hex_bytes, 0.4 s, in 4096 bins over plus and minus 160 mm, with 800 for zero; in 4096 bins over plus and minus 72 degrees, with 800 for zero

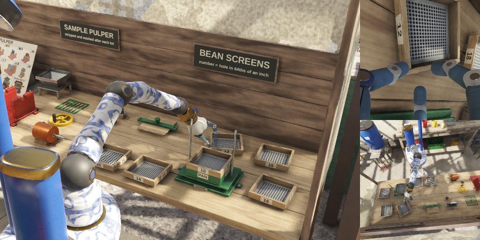R 162 984 1661, 58 77 25, 73 -36 -58, 34, tips 0 -25 147, 22 12 147, -22 13 146. Base. Camera 1859, 1 47 88, 100 -3 0

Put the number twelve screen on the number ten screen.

7587789A18068057F5C1E800800800800800800800800800800800800
